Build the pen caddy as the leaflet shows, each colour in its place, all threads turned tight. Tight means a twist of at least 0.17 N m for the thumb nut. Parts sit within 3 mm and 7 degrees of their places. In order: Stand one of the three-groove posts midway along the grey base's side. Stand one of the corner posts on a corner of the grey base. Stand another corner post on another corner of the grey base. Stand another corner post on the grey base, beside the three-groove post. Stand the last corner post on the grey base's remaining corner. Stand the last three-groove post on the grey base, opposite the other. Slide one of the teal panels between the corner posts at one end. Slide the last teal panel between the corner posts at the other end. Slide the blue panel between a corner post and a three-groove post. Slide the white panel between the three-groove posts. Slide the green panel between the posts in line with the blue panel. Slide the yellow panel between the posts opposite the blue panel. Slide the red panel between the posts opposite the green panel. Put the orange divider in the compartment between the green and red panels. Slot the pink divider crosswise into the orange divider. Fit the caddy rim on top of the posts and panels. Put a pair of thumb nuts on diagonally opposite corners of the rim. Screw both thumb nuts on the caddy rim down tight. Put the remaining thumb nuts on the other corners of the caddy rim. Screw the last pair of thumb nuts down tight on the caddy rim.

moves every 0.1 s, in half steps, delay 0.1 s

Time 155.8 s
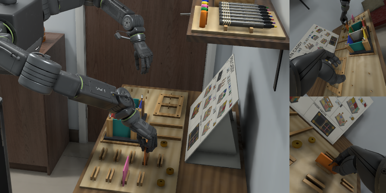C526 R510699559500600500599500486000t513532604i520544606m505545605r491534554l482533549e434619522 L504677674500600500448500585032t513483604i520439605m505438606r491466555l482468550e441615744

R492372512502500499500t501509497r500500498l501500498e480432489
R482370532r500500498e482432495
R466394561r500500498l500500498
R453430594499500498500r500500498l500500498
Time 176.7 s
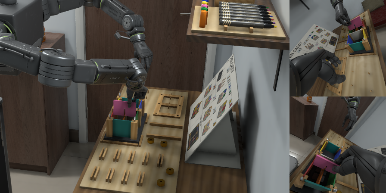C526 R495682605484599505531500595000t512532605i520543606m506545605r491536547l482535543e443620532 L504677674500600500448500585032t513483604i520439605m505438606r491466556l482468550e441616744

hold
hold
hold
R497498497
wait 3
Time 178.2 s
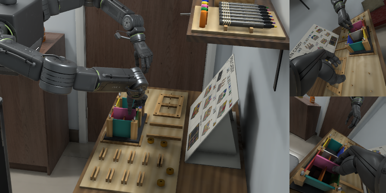C526 R495689604483598506527499596000t512532605i520543606m505545605r491536547l482535543e444625534 L504677674500600500448500585032t513483604i520439605m505438606r491466556l482468550e441616744

hold
hold
hold
R498500501
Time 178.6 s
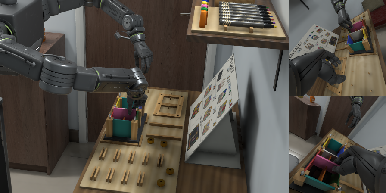C526 R495690604483598506527499596000t512532605i520543606m505545605r491536547l482535543e444625534 L504677674500600500448500585032t513483604i520439605m505438606r491466556l482468550e441616744

R498502501500502500500
R499502503
R498504501
hold
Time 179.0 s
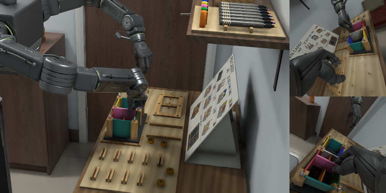C526 R495690605483598506528499596000t512532605i520543606m505545605r491536547l482535543e444625534 L504677674500600500448500585032t513483604i520439605m505438606r491466556l482468550e441616744

R497504499
hold
R497504499
hold
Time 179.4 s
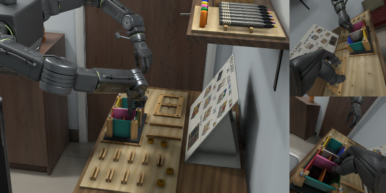C526 R495691605483598506528499596000t512532605i520543606m505545605r491536547l482535543e444626534 L504677674500600500448500585032t513483604i520439605m505438606r491466556l482468550e441616744

hold
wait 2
R497502499499502498500
R497504499499502494500
R495506498498504490500
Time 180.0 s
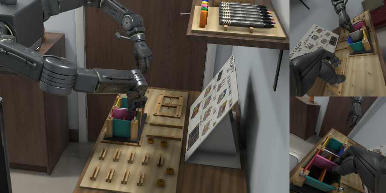C526 R495691605483598506528499596000t512532605i520543606m505545605r491536547l482535543e444626534 L504677674500600500448500585032t513483604i520439605m505438606r491466556l482468550e441616744

R493508499498502486500
R495508498497502484500
R495510498499500483500
R496508500499500483500e498490496
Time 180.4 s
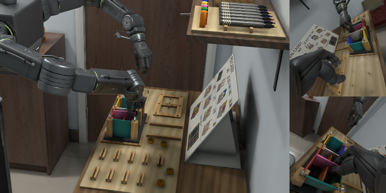C526 R495693605490599505529498596000t512532605i520543606m505545605r491536547l482535543e443625532 L504677674500600500448500585032t513483604i520439605m505438606r491466556l482468550e441616744

R496506500498500486500e499492498
R494504501499500487500
hold
hold
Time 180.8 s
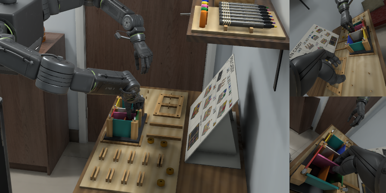C526 R495694605498600504529497596000t512532605i520543606m505546605r491536547l482535543e442624531 L504677674500600500448500585032t513483604i520439605m505438606r491466556l482468550e441615744

hold
hold
hold
R499502498502500504500
R501504497501500508500
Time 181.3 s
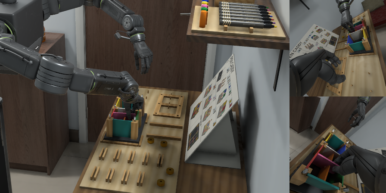C526 R495694605500600504529496596000t512532605i520543606m505546605r491536547l482535543e442624531 L504677674500600500448500585032t513483604i520439605m505438606r491466556l482468550e441615744

R501508497
R499510498
R499510498
R497510499
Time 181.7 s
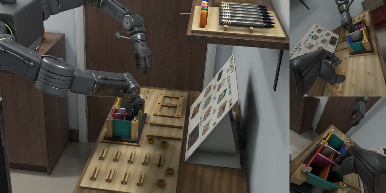C526 R495696605496600505529497596000t512532605i520543606m505546605r491536547l482535543e442626532 L504677674500600500448500585032t513483604i520439605m505438606r491466556l482468550e441615744

R498508501
R498508501
hold
hold
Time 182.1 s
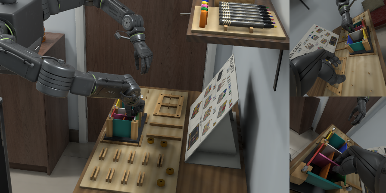C526 R495697605496600505529497596000t512532605i520544606m505546605r491536547l482535543e443627532 L504677674500600500448500585032t513483604i520439605m505438606r491466556l482468550e441615744

R497498499
hold
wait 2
Rt503509497i499498499
hold
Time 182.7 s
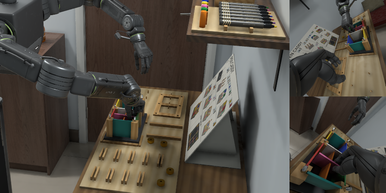C526 R496697605496600505529497596000t512532605i520544606m505546605r491536547l482535543e443627532 L504677674500600500448500585032t513483604i520439605m505438606r491466556l482468550e441615744

hold
hold
R497490499
R496480500
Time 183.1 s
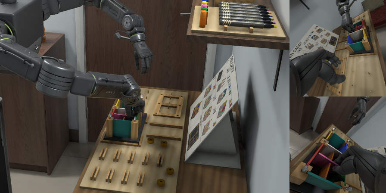C526 R496697605496600505529497596000t512532605i520543606m505546605r491536547l482535543e443627532 L504677674500600500448500585032t513483604i520439605m505438606r491466556l482468550e441615744

R497472499
R497470499
R497478499
hold
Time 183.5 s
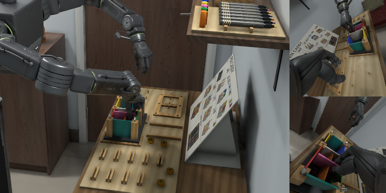C526 R495693605497600505529497596000t512532605i520543606m505546605r491536547l482535543e442625531 L504677674500600500448500585032t513483604i520439605m505438606r491466556l482468550e441615744

R497494499
hold
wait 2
R497502499
R497506499501498502500
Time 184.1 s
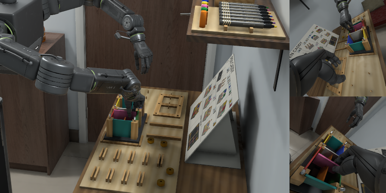C526 R495692605496600505529497596000t512532605i520543606m505546605r491536547l482535543e442624531 L504677674500600500448500585032t513483604i520439605m505438606r491466556l482468550e441615744

R497510499499496503500
R498512501
R496514502498496501500
R496514502498496501500
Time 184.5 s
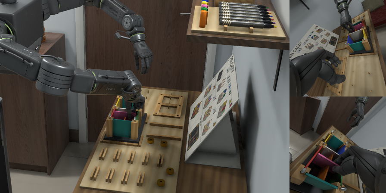C526 R495694605495600504528497596000t512532605i520543606m505545605r491536547l482535543e442625532 L504677674500600500448500585032t513483604i520439605m505438606r491466556l482468550e441615744

R496514500
R497512499
R497510499
R497508499
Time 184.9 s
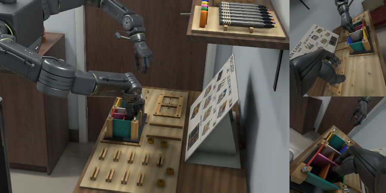C526 R495696605495600503526498596000t512532605i520543606m505545605r491536547l482535543e443627533 L504677674500600500448500585032t513483604i520439605m505438606r491466556l482468550e441615744

R497508499
R497498499
hold
hold
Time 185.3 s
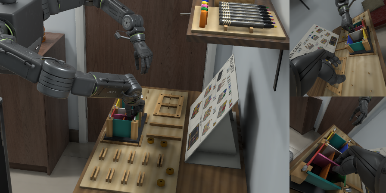C526 R495697605495600503526498596000t512532605i520543606m505545604r491536547l482535543e443628533 L504677674500600500448500585032t513483604i520439605m505438606r491466556l482468550e441615744

hold
hold
hold
R497490499
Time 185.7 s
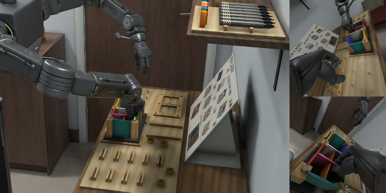C526 R495697605495600503526498596000t512532605i520544606m505545604r491536547l482535543e443627533 L504677674500600500448500585032t513483604i520439605m505438606r491466556l482468550e441615744

R497480499
R497474499
R497474499t501509497i500498499
R497482499
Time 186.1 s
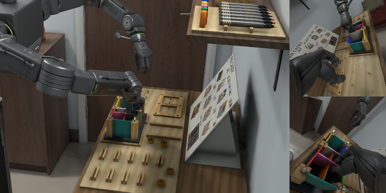C526 R495694605495600503526498596000t512532605i520544606m505545604r491536547l482535543e443626532 L504677674500600500448500585032t513483604i520439605m505438606r491466556l482468550e441615744

hold
hold
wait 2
R497500499
R498504501500502500500
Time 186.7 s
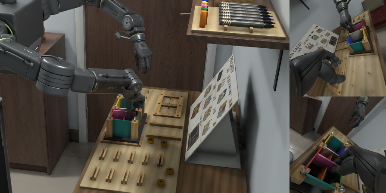C526 R495692605495600503526498596000t512532605i520543606m505545604r491536547l482535543e443625532 L504677674500600500448500585032t513483604i520439605m505438606r491466556l482468550e441615744

R498510501498502501500
R498512501
R497514499498502501500
R497514499
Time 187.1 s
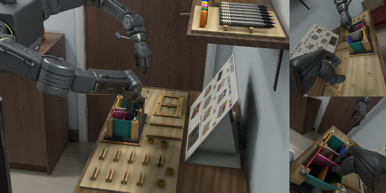C526 R495694605494600503527499596000t512532605i520543606m505545604r491536547l482535543e443626532 L504677674500600500448500585032t513483604i520439605m505438606r491466556l482468550e441615744

R497514499
R497512499
R497510499
R497508499
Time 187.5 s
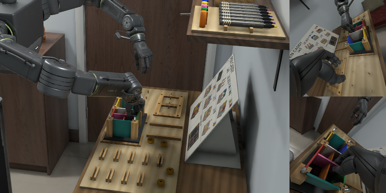C526 R495696605494600502528499596000t512532605i520543606m505545604r491536547l482535543e443627533 L504677674500600500448500585032t513483604i520439605m505438606r491466556l482468550e441615744

R497506499
R497498499
hold
hold
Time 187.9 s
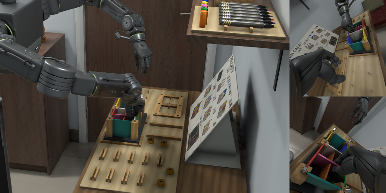C526 R495697605494600502528499596000t512532605i520543606m505545604r491536547l482535543e443628533 L504677674500600500448500585032t513483604i520439605m505438606r491466556l482468550e441615744

hold
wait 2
R497490499
R497482499
R497474499
